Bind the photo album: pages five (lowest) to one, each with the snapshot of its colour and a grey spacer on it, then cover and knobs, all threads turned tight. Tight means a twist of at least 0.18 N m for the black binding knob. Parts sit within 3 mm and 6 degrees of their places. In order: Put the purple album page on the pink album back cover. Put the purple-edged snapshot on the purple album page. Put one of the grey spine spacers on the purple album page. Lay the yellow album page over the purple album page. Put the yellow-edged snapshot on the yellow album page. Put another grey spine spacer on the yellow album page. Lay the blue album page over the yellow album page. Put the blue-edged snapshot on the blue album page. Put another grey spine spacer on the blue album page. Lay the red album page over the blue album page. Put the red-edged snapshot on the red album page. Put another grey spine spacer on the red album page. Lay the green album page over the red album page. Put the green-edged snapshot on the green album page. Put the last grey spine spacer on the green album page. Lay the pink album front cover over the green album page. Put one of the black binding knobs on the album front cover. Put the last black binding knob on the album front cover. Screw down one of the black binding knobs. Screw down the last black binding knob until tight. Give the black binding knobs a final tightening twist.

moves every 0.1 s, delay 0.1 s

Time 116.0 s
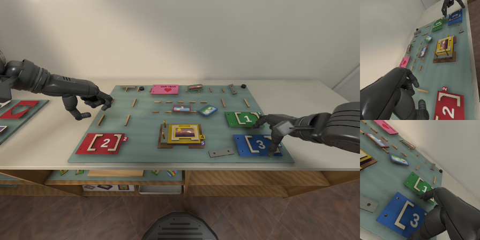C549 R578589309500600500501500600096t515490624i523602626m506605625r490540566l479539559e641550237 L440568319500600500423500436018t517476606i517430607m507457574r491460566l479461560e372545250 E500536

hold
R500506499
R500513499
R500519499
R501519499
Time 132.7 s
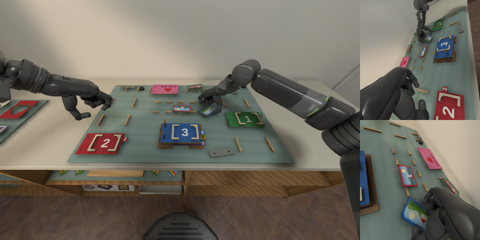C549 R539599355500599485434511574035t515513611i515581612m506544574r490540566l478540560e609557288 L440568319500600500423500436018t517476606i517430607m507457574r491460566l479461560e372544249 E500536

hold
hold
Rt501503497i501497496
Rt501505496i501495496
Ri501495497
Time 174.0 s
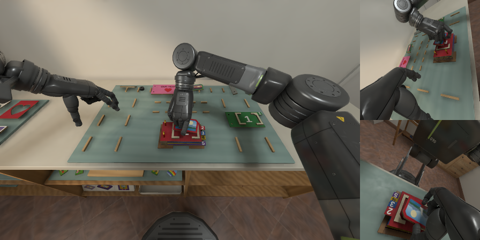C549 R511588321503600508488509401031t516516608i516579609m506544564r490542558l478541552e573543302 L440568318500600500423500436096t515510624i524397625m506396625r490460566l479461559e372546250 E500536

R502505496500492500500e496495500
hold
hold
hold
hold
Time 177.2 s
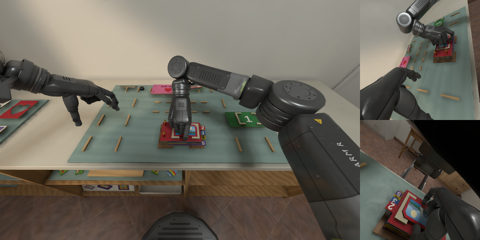C549 R510594320503600494496494400031t516516608i516579609m506544564r490542558l478541552e568547303 L440568318500600500423500436096t515510624i524397625m506396625r490460566l479461559e372546250 E500536

hold
R501499499t500502500i500498500
Rt499500500i500499500
R501498499t500499501i500501501
R501498499t500498502i500502503
R501496499t500498503i500503504
R501496499t500497505i500503505
Rt499495508i499504506m500499504r500500502l500499502
Rt498494507m500500506l501498503
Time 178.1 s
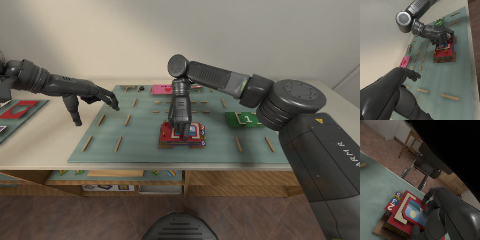C549 R510593320503600494496494400035t516514612i516583614m506544564r490542558l478541552e568547303 L440568318500600500423500436096t515510624i524397625m506396625r490460566l479461559e372546250 E500536

Rt497494505m500499507r500497504l501498503
R501503500m500500506r500497504l501498503
Rt497493501l500500502
R501501500t497492501r500500502l500500502
R501496500t498491500m500500501r500500502e497496500
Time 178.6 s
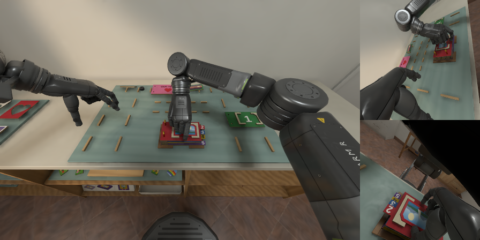C549 R510592320503600495496495400036t514513616i515586618m506543573r490539563l479539557e568546304 L440568319500600500423500436096t515510624i524397625m506396625r490460566l479461559e372546250 E500536

R502488499499501500500t499492500l500500502e500492499
R505480499499504500500t501496499r500501501e503488499 L501498499
R509475498499508500500t502502500r500501501
R515477498500514500500t502503500
R519480498500518500500
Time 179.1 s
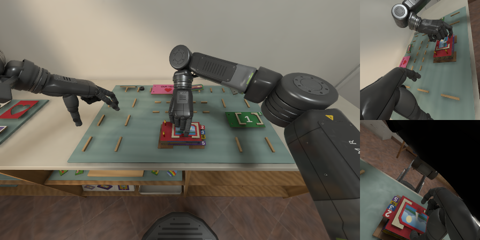C549 R512586320503600494491494401044t514505616i515585618m506543574r490540565l478539559e570542303 L440568319500600500423500436096t515510624i524397625m506396625r490460566l479461559e373546250 E500536

R521482498501520500500t500501500
R520483498501519500500t500501500
R517486498501517500500
R514490498500514501500e522494493
R510493499500510501500
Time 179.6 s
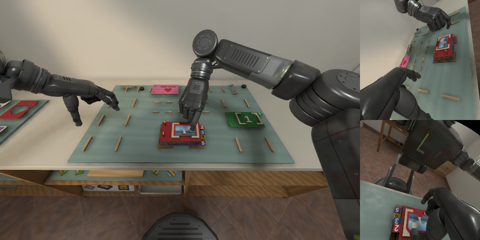C549 R520578319501600494462495408041t515508617i515585618m506543574r490540566l478539559e585540299 L440568319500600500423500436096t515510624i524397625m506396625r490460566l479461559e372546250 E500536

R507496499500506500500
hold
hold
hold
B502500495
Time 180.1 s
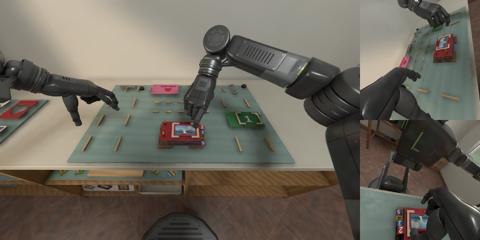C549 R523576319500600494453495412041t515509617i515585618m506543574r490540566l478539559e589538297 L440568319500600500423500436096t515510624i524397625m506396625r490460566l479461559e372546250 E500536

B506501482
B512501463
B518502446
B522502437
B522502437
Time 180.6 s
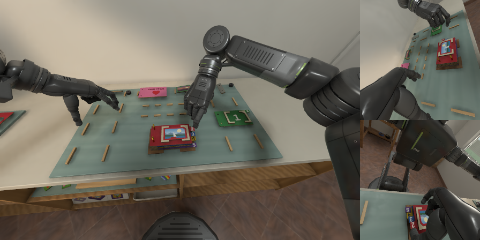C549 R523576320500600494453495412041t515509617i515585618m506543574r490540566l478539559e589538298 L440568319500600500423500436096t515510624i524397625m506396625r490460566l479461559e372546250 E500536

B520501444
B515501457
B508501476
hold
hold
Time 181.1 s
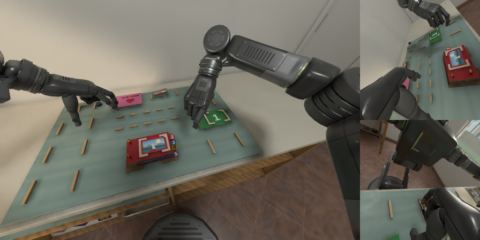C549 R523576319500600494453495412041t515509617i515585618m506543574r490540566l478539559e589538296 L440568318500600500423500436096t515510624i524397625m506396625r490460566l479461559e372546248 E500536

hold
hold
hold
hold
hold
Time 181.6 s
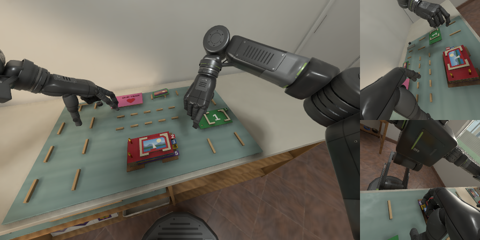C549 R523576319500600494453495412041t515509617i515585618m506543574r490540566l478539559e589538297 L440568319500600500423500436096t515510624i524397625m506396625r490460566l479461559e372546250 E500536

hold
hold
Lt500501500i498499500m500508500
Li495498499m499530494
Lt500502500i493498499m499551473
Li494498499m500547458
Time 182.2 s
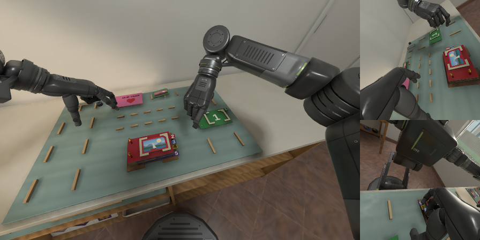C549 R523576319500600494453495412041t515509617i515585618m506543574r490540566l478539559e589538297 L440568319500600500423500436088t515511624i520397625m506419622r490460566l479461559e372546250 E500536

Li496498499m499526461
Lm500508481
Lm501502493
Lt500501500m501500495
L500499500t500494501i500503501
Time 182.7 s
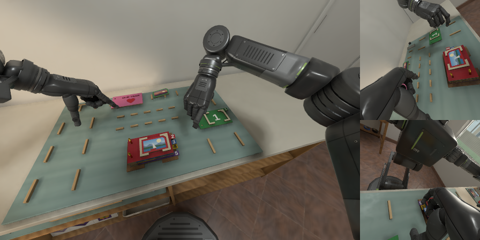C549 R523576319500600494453495412041t515509617i515585618m506543574r490540566l478539559e589538297 L440568319500600500423500436071t515512623i515395624m506456578r490460566l479461559e372546250 E500536

L497499502500498500500t500488502i500508502m500500497
L491499506500495501500t500486500i499511501
L484499511499491501500t500488496i499512499
L478500515499489502500t500490490i500511494
L471501520498486502500t501488484i501512486
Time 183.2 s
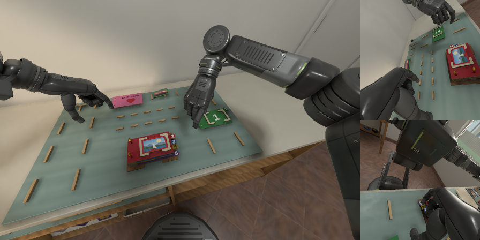C549 R523576319500600494453495412041t515509617i515585618m506543574r490540566l478539559e589538297 L437568321500600500427499432049t515496623i515407625m506456574r490460566l479461559e372546250 E500536

L466503523498483503500i501511484
L464504525498481502500t501490492i501510489
L463506526498481502500t501490497i501510496
L463507526498481502500t500497499i500503499
L463509526498481503500t500497498i500503498m500500498r500499498l500500499
